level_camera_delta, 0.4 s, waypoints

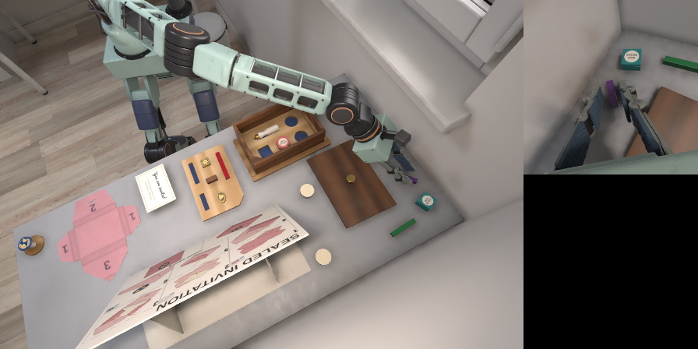R 305 711 293, 65 71 -27, -39 0 -92, 28. Base. Camera 748, -9 92 39, 100 9 0

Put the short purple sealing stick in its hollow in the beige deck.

R508509497499500500500
